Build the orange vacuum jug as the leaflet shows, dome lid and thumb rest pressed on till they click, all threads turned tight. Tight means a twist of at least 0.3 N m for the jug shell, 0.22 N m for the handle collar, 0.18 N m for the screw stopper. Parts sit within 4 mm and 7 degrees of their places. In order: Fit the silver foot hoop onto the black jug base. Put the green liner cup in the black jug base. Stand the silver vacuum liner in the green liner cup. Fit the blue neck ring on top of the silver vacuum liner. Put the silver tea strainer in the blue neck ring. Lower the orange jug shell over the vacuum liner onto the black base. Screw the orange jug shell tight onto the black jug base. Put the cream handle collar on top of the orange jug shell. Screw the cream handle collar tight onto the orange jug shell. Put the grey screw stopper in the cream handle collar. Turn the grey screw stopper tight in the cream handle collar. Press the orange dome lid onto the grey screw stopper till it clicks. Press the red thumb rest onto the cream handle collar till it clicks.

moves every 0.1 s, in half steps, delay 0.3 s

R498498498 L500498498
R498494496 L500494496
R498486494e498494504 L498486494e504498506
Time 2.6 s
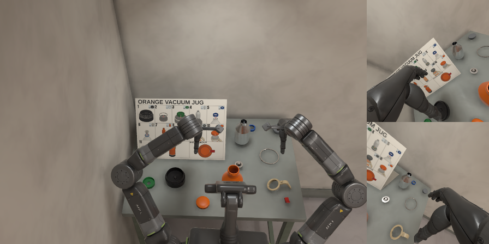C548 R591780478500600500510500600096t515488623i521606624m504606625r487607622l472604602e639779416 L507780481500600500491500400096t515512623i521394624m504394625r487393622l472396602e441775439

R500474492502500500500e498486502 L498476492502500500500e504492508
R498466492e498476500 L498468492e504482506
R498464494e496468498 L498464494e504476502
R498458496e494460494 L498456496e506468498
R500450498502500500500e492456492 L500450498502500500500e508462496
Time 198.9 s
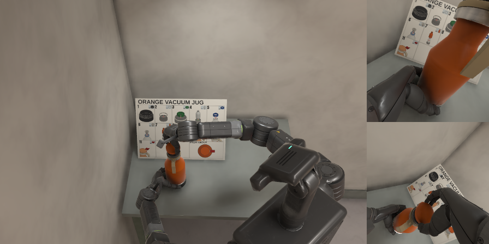C548 R482788480499600502451498587053t515510624i524578625m506579625r490542556l478541551e570759472 L480845478574559534542499409085t515502625i524402626m506403626r490457556l478458551e476796368

R502508498
R502508498
R502508498
R502508498
R500508498
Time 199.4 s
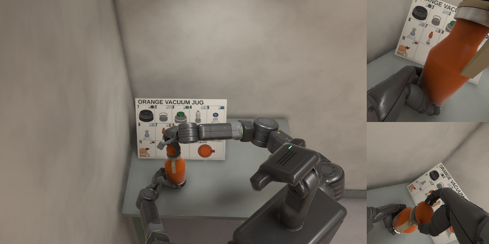C548 R482791480499600502451498587053t515510624i524578625m506579625r490542556l478541551e571761472 L480845478574559534542499409085t515502625i524402626m506403626r490457556l478458551e476796368

R500506498
R502504498
R502502498502500500500 Lt503468500i498514502m499517499
hold
hold
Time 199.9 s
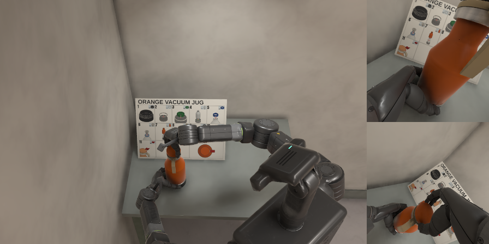C548 R482793480499600502451498587053t515510624i524578625m507579625r490542556l478541551e571762472 L480845478574559534542499409085t515502625i524402626m506403626r490457556l478458551e476796368

Rt501519498i499490499m500491498r500501500
R502504498t502530495i499485498m499486497
R502512498t502533494i498483497m499484496
R502516500t502534493i498482497m499483496
R502520500t502535493m500484496
R502524500l500501500
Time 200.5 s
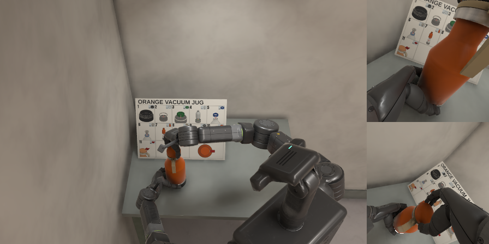C548 R482794480499600503451497587053t515510624i524578625m506578625r490542556l478541551e571763471 L480845478574559534542500409085t515502625i524402626m505403626r490457556l478458551e476796368

R502526500
R504528500
R504530500
R504530500
R504532500
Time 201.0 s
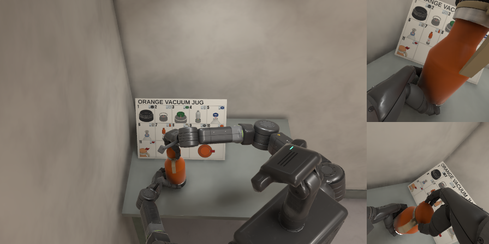C548 R482795480498600503451497587052t515510624i524577625m506577625r490543556l478542551e571764471 L480845478574559534542500409085t515502625i523401626m505402625r490457556l478458551e477795369

hold
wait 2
R502516500500502498500t501518498i499492499m500492499
R502502500500504500500t500501500i500500501m500499500
R500502500500504500500t500499500i500501500m500501500
R500502498500504500500t500499500i500502500m500502500
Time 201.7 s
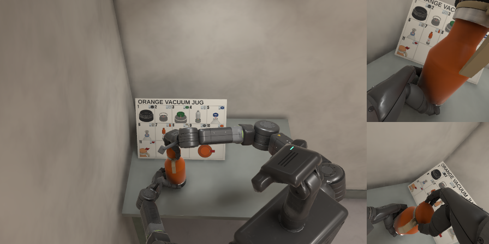C548 R482795480498600503451496587052t515510624i524576625m506577624r490543556l478542551e571764471 L480845478574559534542500409085t515501625i523401626m505402625r490457556l478458551e477795369

R502500496500504500500t500499500i500502499m500502500
R502492496t501498500i500503500m500503500
R502466498500498500500t501493500i500510500m500510500r500499502l501498502
R506434502498494500500i500512500m500511500r500498506l500499503
R523414519492492500500t500498500i500509500r500499505l501498505
